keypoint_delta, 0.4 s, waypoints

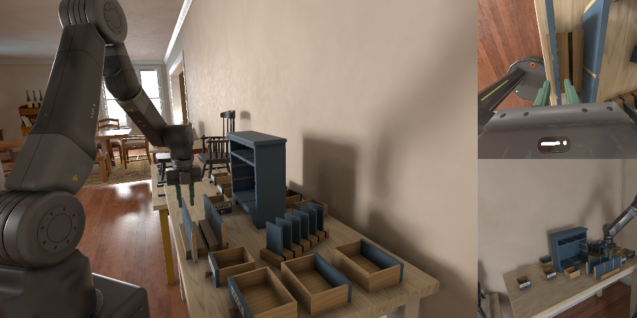R -192 322 821, 0 100 0, 95 0 32, 28. Base. Camera 1252, -1 21 98, 100 4 0

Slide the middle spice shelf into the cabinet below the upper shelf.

R498559502 B500500500
